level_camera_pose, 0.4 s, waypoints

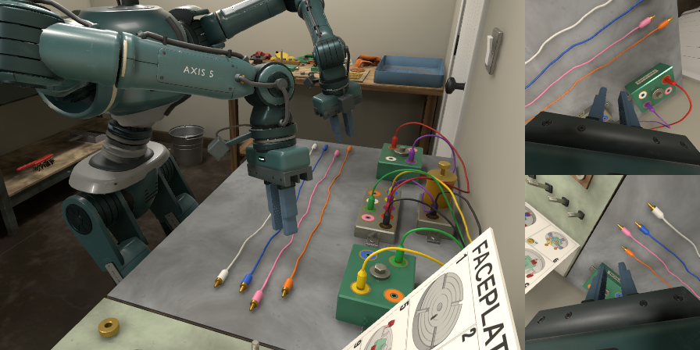R 32 339 527, 12 97 -22, -49 25 84, 22. L 204 354 965, 26 96 12, 87 -29 41, 22. Base. Camera 484, 0 44 90, 100 0 0
R508585382512597478451525584022 L551589491526596512587471541022 B500500500

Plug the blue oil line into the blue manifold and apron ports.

R500590390487588455425521563022 L548592510520588543597475506022
